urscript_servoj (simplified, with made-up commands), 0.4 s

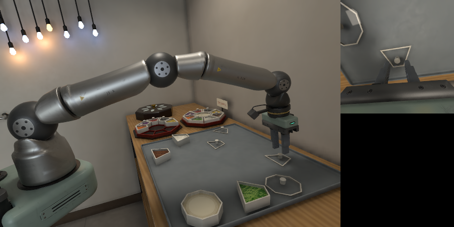R joints 48 70 -6 40 6 65 -7, 516 -568 874, 6 -7 -100, 71 70 0, 34. Torso joints 539. Camera -183 -610 1208, 80 54 -26, 53 -84 -12
servoj([0.8415, 1.2254, -0.1009, 0.6930, 0.1090, 1.1374, -0.1197])
rq_move(176)
set_torso([0.539])

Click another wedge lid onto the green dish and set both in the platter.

servoj([0.8424, 1.2574, -0.0993, 0.6959, 0.1103, 1.1015, -0.1213])
